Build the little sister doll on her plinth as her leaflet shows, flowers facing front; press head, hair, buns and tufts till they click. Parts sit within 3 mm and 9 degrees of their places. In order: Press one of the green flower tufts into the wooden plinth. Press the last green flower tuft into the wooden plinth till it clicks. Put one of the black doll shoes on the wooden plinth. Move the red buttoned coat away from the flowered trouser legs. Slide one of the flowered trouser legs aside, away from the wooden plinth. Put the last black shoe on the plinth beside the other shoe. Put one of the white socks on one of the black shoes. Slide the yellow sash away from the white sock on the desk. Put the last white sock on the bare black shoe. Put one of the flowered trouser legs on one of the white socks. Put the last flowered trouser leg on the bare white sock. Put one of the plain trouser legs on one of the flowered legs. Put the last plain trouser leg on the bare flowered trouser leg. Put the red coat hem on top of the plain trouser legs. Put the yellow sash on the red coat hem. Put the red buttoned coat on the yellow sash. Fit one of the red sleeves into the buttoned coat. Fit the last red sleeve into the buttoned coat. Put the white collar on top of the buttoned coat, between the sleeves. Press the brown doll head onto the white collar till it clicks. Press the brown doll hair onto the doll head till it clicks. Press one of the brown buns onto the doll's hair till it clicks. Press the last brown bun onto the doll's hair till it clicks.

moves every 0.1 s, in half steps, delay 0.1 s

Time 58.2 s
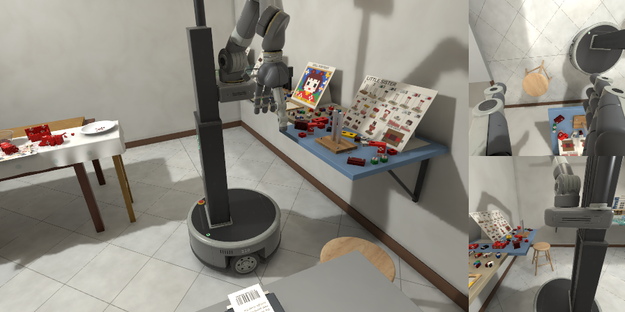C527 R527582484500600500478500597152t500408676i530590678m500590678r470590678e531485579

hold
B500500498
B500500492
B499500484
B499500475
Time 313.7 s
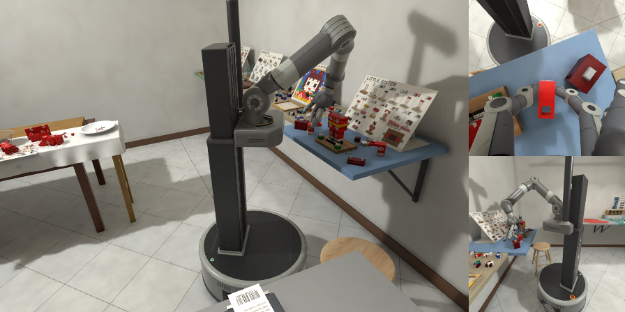C527 R596645624464593502506500600027t500473676i530624657m500524679r470624657e595527543

Ri500492506m500477491r500492506
Rt500515495i500492506m500477491r500492506
Ri500492506r500492505
R500496500i500492505m500476491r500492505
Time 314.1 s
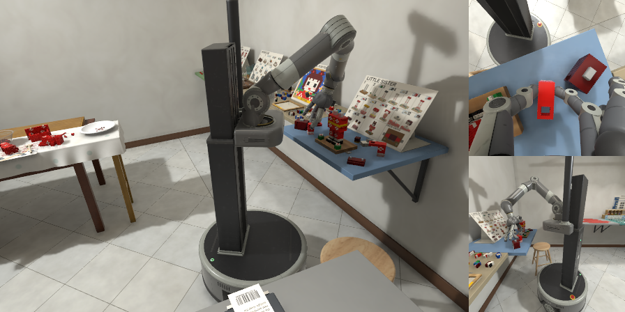C527 R596646624464593502506500600025t500474675i530615665m500522678r470615665e595527543

R500488500i500492505r500492505
R500470500i500492505r500492505
R502444496500504500500i500492505r500492505e474474485
R509432482499520497500i500493504r500491504e454462466
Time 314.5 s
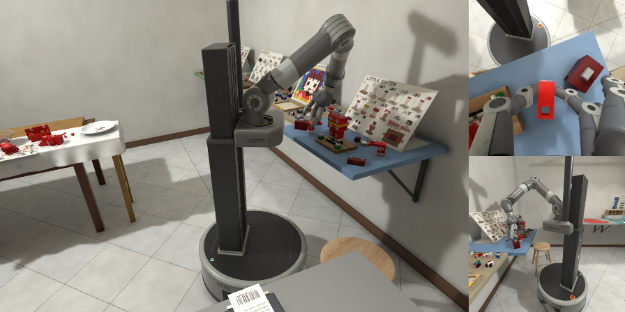C527 R596642624464593502506500600025t500474675i530605671m500522678r470605671e593526543

R520436459500544496500
R528438447500560496500r500495502
R534432450502566496500
R534428454504564500500
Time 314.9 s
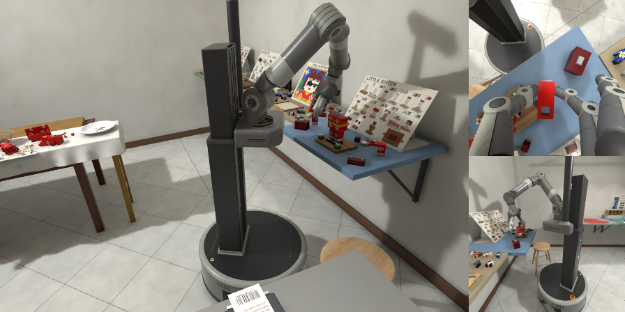C527 R600628616470595512534499594025t500474675i530599675m500522678r470596675e578515533

R531424455505562503500
R528428452505562507500e401452493
R525436445506562510500e393446527
R523456444506556510500e405452547
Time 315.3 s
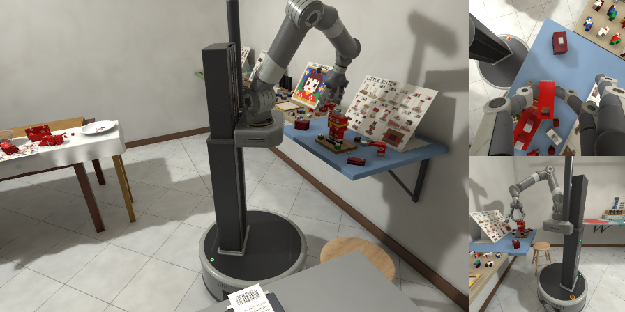C527 R607612606479594528575497566025t500474675i530599675m500522678r470595676e556504527

R517486453507544508500e444472537
R511510468505530507500
R506520483
R502520496
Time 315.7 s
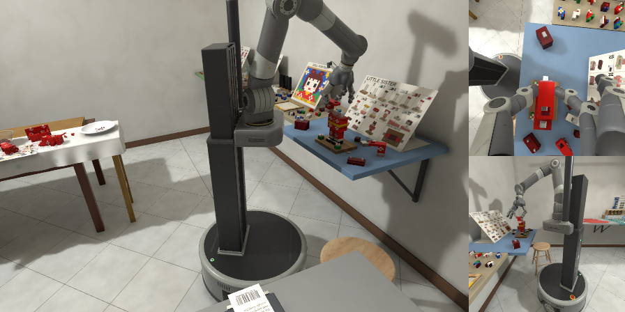C527 R611607597485591539593499537025t500474675i530599675m500522678r470595676e542497534

hold
hold
hold
R499504497498502499500t500517494i500499500m500473489
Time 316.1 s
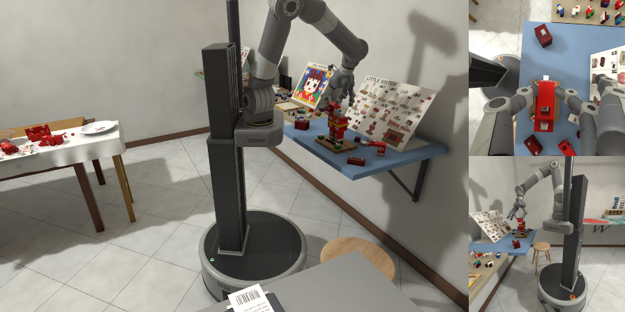C527 R611610596485591539593500536025t500474675i530599675m500522678r470595676e544498533

R500508496499504497500t500521492m500467485
R500512496t500522491i500499500m500466484
R499514497i500497501
R500516500
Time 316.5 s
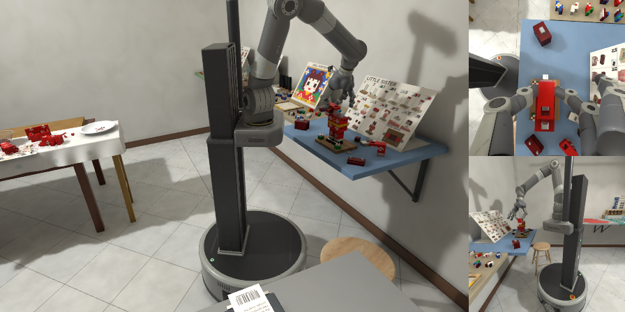C527 R611611596487591539594499535025t500474675i530597675m500522678r470595676e544498533

R500516500
R500518500498500499500
R500518500496500498500
R500516500495500497500
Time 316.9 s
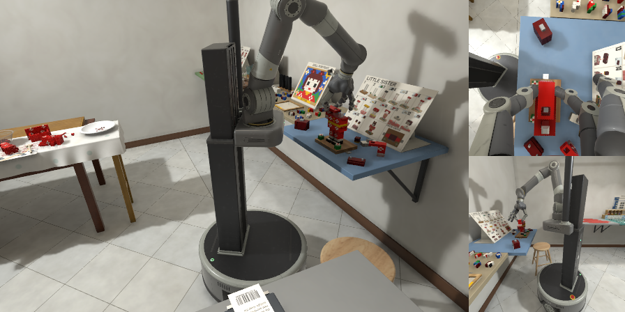C527 R611615596487591538594499535024t500474675i530595676m500522678r470595676e546499532

R500512500495502497500
hold
hold
hold
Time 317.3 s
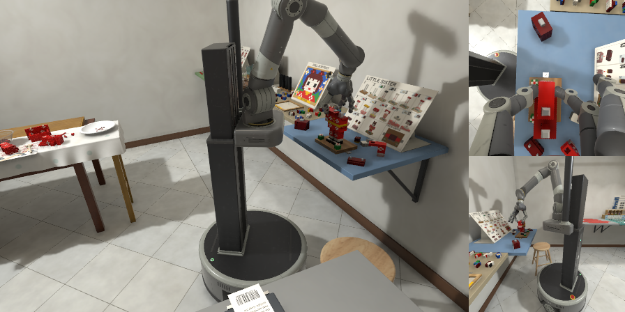C527 R611618596488593536594499534024t500474675i530595676m500522678r470595676e547498533

Rt500511497m500482494
Rt500499500m500499500
Rt500498500m500501500
R500500500t500498500m500502500
Rt500497499m500503499
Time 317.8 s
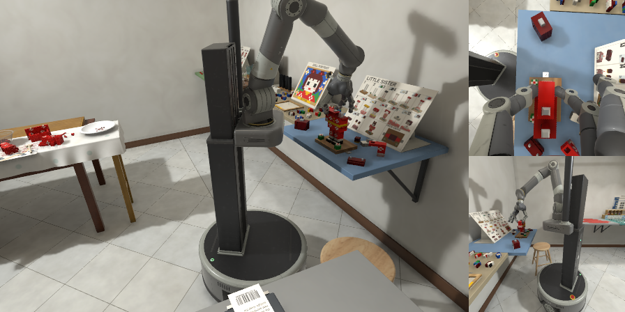C527 R611618596488593536594499534028t500472676i530595676m500524678r470595676e547498534

Rt500492500i500509496m500509500r500508496
Rt500484500i500519490m500517500r500519490
Rt500481500i500522486m500520500r500520488
Rt500486500i500518487r500518488
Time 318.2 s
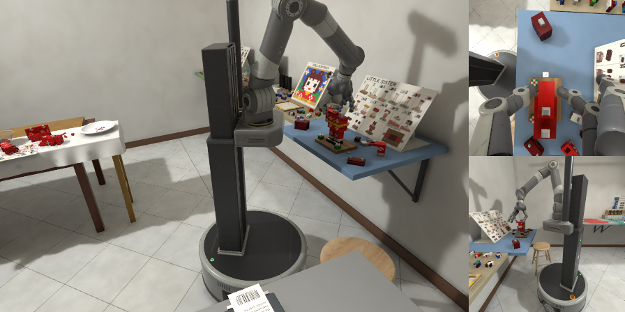C527 R611618596488593536594499534044t500465676i530604672m500533678r470603672e547498534

Rr500512491
Ri500507494r500508493
Ri500504496r500504496
hold
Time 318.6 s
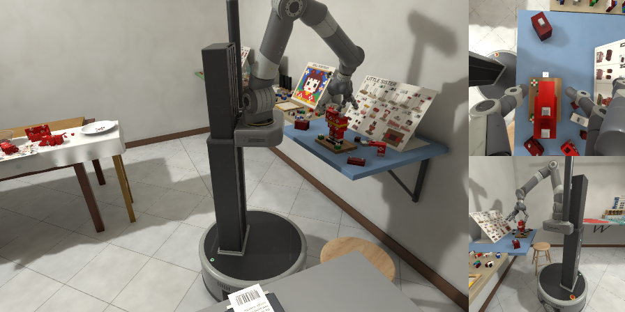C527 R611618596488593536594499534072t500452675i530622660m500547678r470622660e547498534

Rr500502498
R500492500i500501499
R500476500
R506464483502494501500i500501500
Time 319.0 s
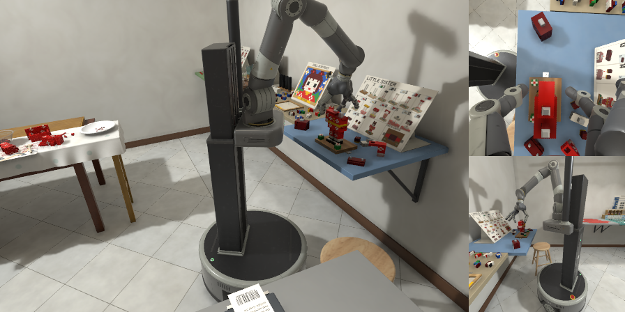C527 R611617596488593536594499534072t500451675i530624657m500547678r470624657e546498534

R518462451505488503500
R536468422500484496500
R550480408488484483500
R558494415476480472500
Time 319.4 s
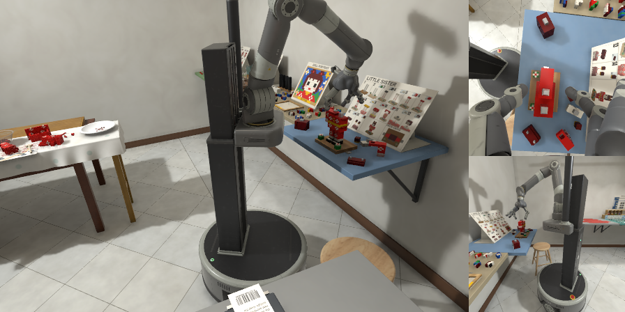C527 R616610586487592536591497541072t500451675i530625656m500547678r470624657e543498531

R568512426464476464500
R577530433459472462500
R580544441460466463500
R581556444464460469500
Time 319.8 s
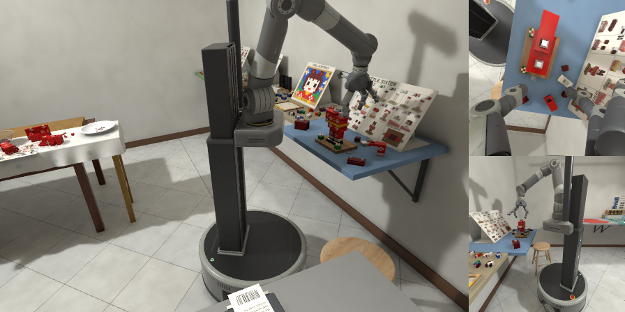C527 R630612568506599513580488558072t500451675i530625657m500547678r470624657e543497535

R580564446466458474500
R576566450467458477500e563526489
R572564453466462479500e562526497
R555556465473470482500
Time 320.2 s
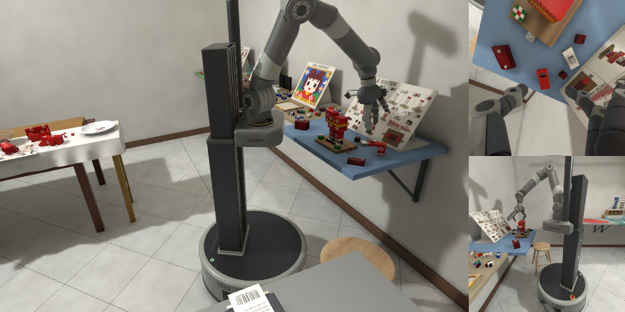C527 R648626556523597493556493582072t500451675i530625657m500547678r470624657e556502532

R529546483485484490500
R507530495494494495500
R503512499
hold
